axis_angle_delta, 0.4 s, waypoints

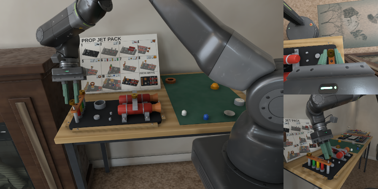R 397 509 910, -41 2 -91, 7 100 0, 24. Camera -235 312 1229, 89 -9 -45, -13 -99 -4

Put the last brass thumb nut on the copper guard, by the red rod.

position: 0.1 -0.1 -0.1; rotation: 0.06 -0.50 -0.86 0.1; gripper: 0.0
